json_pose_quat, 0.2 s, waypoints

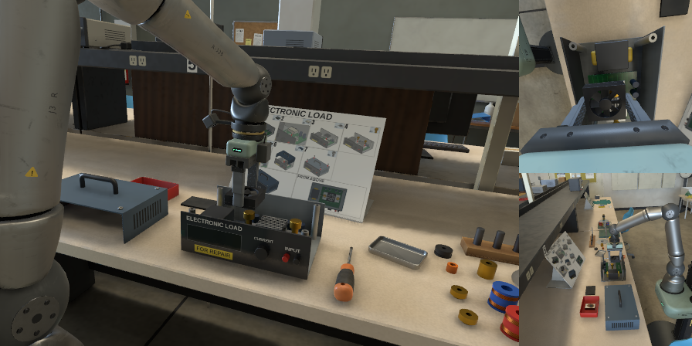R 435 -144 129, 0 0 -100, 100 -1 0, 67. Base. Camera -194 -362 388, 91 28 -30, 31 -95 6
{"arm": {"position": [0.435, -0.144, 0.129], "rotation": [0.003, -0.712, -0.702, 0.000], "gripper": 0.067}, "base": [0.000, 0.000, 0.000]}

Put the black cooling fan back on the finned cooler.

{"arm": {"position": [0.452, -0.189, 0.127], "rotation": [0.000, -0.712, -0.702, 0.000], "gripper": 0.057}}
